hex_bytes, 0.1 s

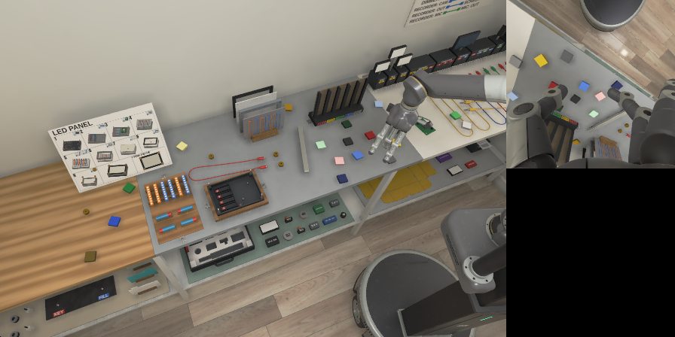R 554 1089 850, 1 100 -1, -62 -1 -79, 73, tips 0 -54 176, 30 124 158, 0 42 178, -30 124 158. Base. Camera 1334, 0 84 54, 100 0 0

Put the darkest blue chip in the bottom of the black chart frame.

76B8BC8C77F78077299B880082B800800800800800800800800800800800800800
